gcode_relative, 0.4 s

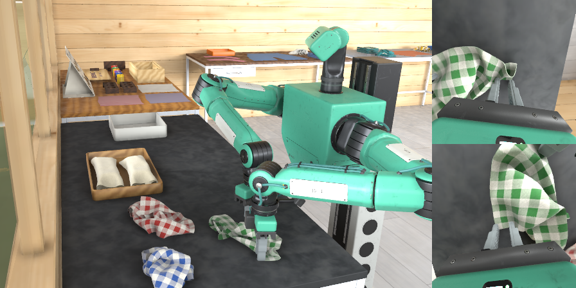R 418 227 14, 0 0 -100, 94 33 0, 23. L 464 385 15, 1 -1 -100, 27 96 -1, 19. Base. Camera 896 1266 649, -31 -89 -33, -95 32 2

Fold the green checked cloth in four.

T1 G91 G1 X1.8 Y1.2 Z-1.4 A0.0 B0.0 C0.0 S13.2
T2 G91 G1 X-0.4 Y-1.9 Z-1.4 A-0.1 B0.0 C0.0 S13.3
